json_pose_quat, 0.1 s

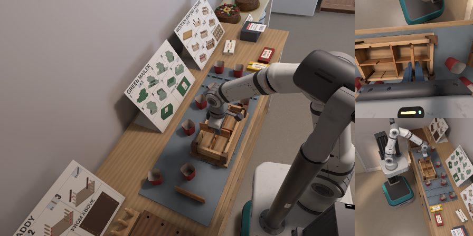R 231 384 160, -1 0 -100, -97 22 1, 5. Base. Camera -346 292 1033, 56 26 -79, 23 -96 -15
{"arm": {"position": [0.231, 0.384, 0.160], "rotation": [0.003, 0.623, -0.782, -0.002], "gripper": 0.005}, "base": [0.000, 0.000, 0.000]}

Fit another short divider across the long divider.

{"arm": {"position": [0.238, 0.383, 0.137], "rotation": [0.002, 0.620, -0.785, 0.001], "gripper": 0.000}}
